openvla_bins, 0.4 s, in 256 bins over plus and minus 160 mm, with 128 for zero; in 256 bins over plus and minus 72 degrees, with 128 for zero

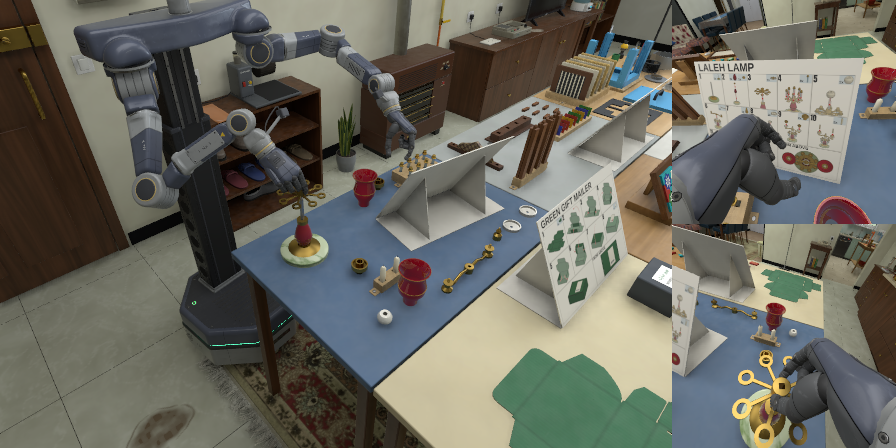R -97 -100 1210, 33 55 77, 60 51 -62, 13, tips 15 27 124, 15 63 126, 7 45 63, -10 42 56, -22 42 51. L 204 -230 1430, -20 95 25, -90 -28 32, 29, tips 15 -16 124, 14 -77 125, 6 -44 74, -10 -41 66, -21 -39 59. Base. Camera 917, 0 -78 -63

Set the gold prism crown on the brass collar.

128 134 132 128 128 128 0 128 128 128 128 128 128 128 128 128 128 128 128 128 128 128 128 128 128 128 128 128 76 128 128 128 128 128 128 128 128 128 128 128 128 128 128 128 128 128 128
